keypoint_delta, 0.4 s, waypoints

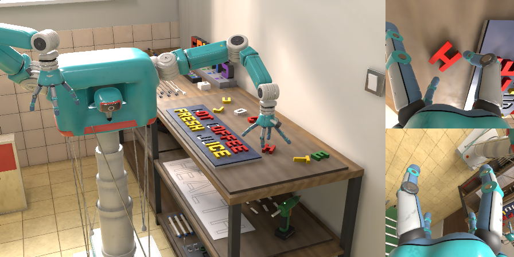R -470 521 1410, 0 100 0, 94 0 35, 126, tips 0 -73 123, 72 0 123, 0 72 123, -72 0 123. L 289 792 1675, 0 100 0, -41 0 -91, 68, tips 0 41 123, 96 0 108, 0 -41 123, -97 0 108. Base. Camera 844, -1 40 92, 100 2 0

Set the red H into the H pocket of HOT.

R500500500 L501522500497500495503501502t500500500i500500500m500500500r500500500 B500500500
